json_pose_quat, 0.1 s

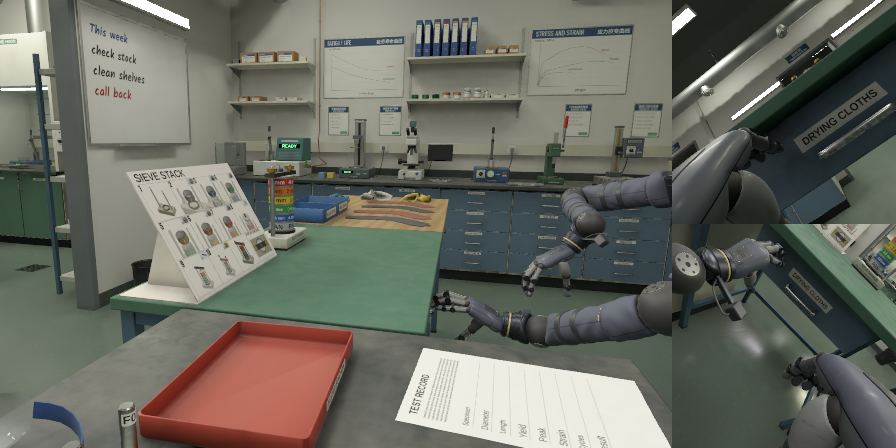R 427 -101 737, 0 0 -100, 98 21 0, 90, tips 15 -5 124, 21 99 125, 4 99 125, -13 100 121, -28 100 105. L 699 115 700, 84 -7 -53, -53 4 -85, 96, tips 14 8 124, 21 -104 125, 5 -112 122, -12 -106 120, -28 -100 105. Base. Camera 681 1253 1150, 26 -95 -18, -96 -26 1
{"right": {"position": [0.427, -0.101, 0.737], "rotation": [0.000, 0.628, 0.778, 0.000], "gripper": 0.090, "thumb": [0.015, -0.005, 0.124], "index": [0.021, 0.099, 0.125], "middle": [0.004, 0.099, 0.125], "ring": [-0.013, 0.100, 0.121], "little": [-0.028, 0.100, 0.105]}, "left": {"position": [0.699, 0.115, 0.700], "rotation": [0.327, -0.593, 0.644, -0.355], "gripper": 0.096, "thumb": [0.014, 0.008, 0.124], "index": [0.021, -0.104, 0.125], "middle": [0.005, -0.112, 0.122], "ring": [-0.012, -0.106, 0.120], "little": [-0.028, -0.100, 0.105]}, "base": [0.000, 0.000, 0.000]}

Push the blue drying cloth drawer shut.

{"right": {"gripper": 0.089, "index": [0.021, 0.100, 0.125], "ring": [-0.012, 0.099, 0.122]}, "left": {"position": [0.676, 0.117, 0.703], "rotation": [0.322, -0.592, 0.648, -0.354], "gripper": 0.090, "thumb": [0.015, 0.007, 0.124], "index": [0.021, -0.100, 0.125], "middle": [0.004, -0.100, 0.125], "ring": [-0.013, -0.100, 0.121], "little": [-0.029, -0.099, 0.105]}}
